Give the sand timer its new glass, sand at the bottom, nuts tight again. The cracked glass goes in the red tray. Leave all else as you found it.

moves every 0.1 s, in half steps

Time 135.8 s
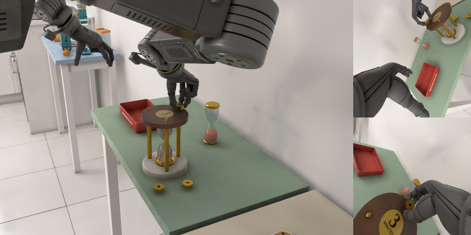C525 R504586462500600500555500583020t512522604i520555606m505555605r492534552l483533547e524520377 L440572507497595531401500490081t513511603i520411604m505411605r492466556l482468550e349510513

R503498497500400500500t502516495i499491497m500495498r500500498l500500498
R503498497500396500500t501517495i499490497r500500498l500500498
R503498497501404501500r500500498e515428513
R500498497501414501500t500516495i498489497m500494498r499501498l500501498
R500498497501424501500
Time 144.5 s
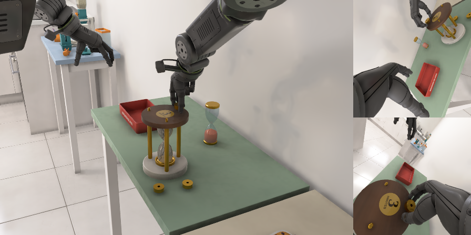C525 R504586462499600498484502599035t513515605i520563605m505563606r492535554l481533548e528501380 L440572508497595531401500490081t513511603i520411604m505411605r492466556l482468550e349510513

R504496499503612497500
R506496500504626496500r500499501l501500501e482590490
R503496503504628496500
R500498503504602499500
R499500501503562497500l500500501
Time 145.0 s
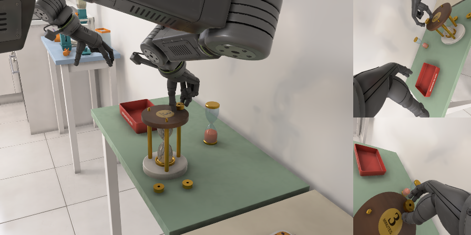C525 R504586462499600500559500581035t513515605i520563605m505563606r492534555l482533549e525518378 L440572507497595531401500490081t513511603i520411604m505411605r492466556l482468550e349510513

R499500499501528499500
hold
hold
hold
R499500496500498500500t500504500i500496500m500496500
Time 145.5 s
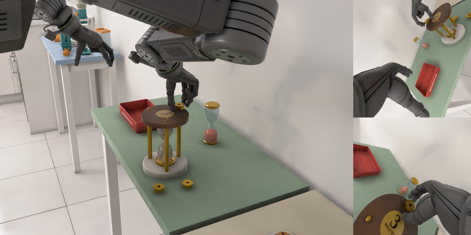C525 R504586462500600500565500576035t513516605i520563605m505563606r492534555l482533550e524520380 L440572507497595531401500490081t513511603i520411604m505411605r492466556l482468550e349510513

Rt500506500i500491500m500494500
R500500497500496500500t500506500i500494500m500494500
Rt500506500i500494500m500494500
R500498497500496500500t500505500i500499500m500495500
Rt500504499i499497499m500498499
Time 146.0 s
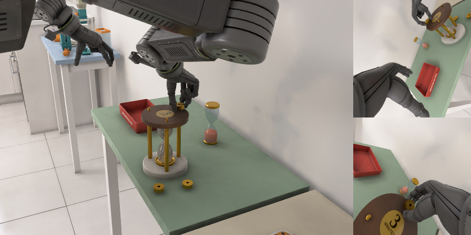C525 R504586462500600500563500578022t513521605i520556606m505556606r492534555l482533550e524520379 L440572507497595531401500490081t513511603i520411604m505411605r492466556l482468550e349510513

Rt500511497i499494498m500496498r500500498l500500498
R500498497500492500500t501516494i499491497m500493496
R500498497500464500500t501516495r500500497l501500498
R501496499500430500500t501517495i499490498m499491497l501501498e515462475
R501496499500404500500m499492497r500500498
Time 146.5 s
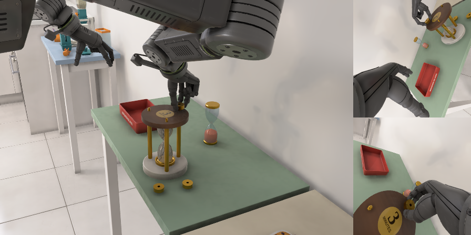C525 R504586462500600499543501590019t513523604i521555605m505555605r492534552l482534547e525518377 L440572507497595531401500490081t513511603i520411604m505411605r492466556l482468550e349510513

R501496499500394500500r500500498l500500498e520426489
R503496497500400500500i498491497r500500498l500500498
R501496499501412501500
R500498497501426501500i498490497r500500498l500500498
R500498497501434501500e500440547
